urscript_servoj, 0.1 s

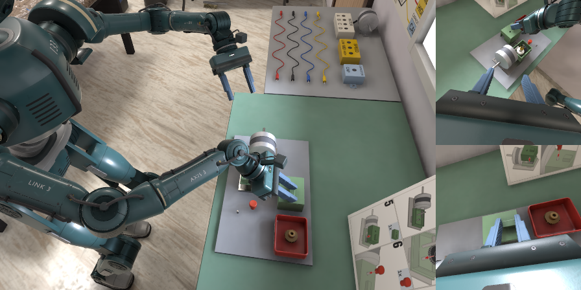R joints 69 9 -79 57 29 -56 -119, 708 -45 829, 73 1 -68, 2 -100 0, 26. L joints 54 55 -45 101 -92 63 -21, 544 201 943, 41 -59 -70, -82 -57 0, 60. Torso joints 331. Base. Camera 635 -497 1531, -16 63 -76, 98 18 -5
servoj([1.2127, 0.1491, -1.3778, 1.0022, 0.4999, -0.9853, -2.0834]) # right
rq_move(195) # right
servoj([0.9459, 0.9634, -0.7914, 1.7623, -1.6019, 1.1053, -0.3664]) # left
rq_move(116) # left
set_torso([0.331])
set_base([0.000, 0.000, 0.0000])

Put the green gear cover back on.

servoj([1.2195, 0.1527, -1.3746, 1.0120, 0.5058, -0.9952, -2.0868]) # right
rq_move(255) # right
set_base([0.000, 0.000, -0.0001])
